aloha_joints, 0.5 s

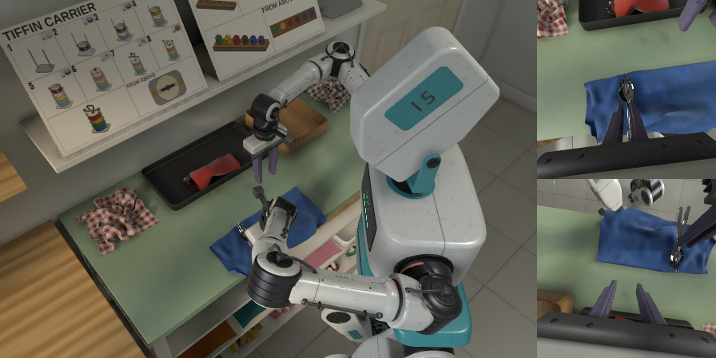R joints 110 65 -107 118 -82 87 -82, 396 -291 892, 0 0 -100, 72 69 0, 45. L joints 106 5 -117 107 75 -48 -116, 414 -94 818, 28 -29 -91, -72 -69 0, 13. Torso joints 292. Base. Camera 342 685 1942, 3 -67 -74, -100 -5 0
[1.855, 0.080, -2.037, 1.868, 1.310, -0.844, -2.022, 0.10, 1.917, 1.129, -1.863, 2.051, -1.431, 1.523, -1.436, 0.35, 0.292, 0.000, 0.000, 0.000]

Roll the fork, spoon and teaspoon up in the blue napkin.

[1.925, 0.147, -2.020, 1.956, 1.306, -0.839, -1.999, 0.15, 1.927, 1.127, -1.874, 2.051, -1.428, 1.520, -1.436, 0.35, 0.291, 0.000, 0.000, 0.000]
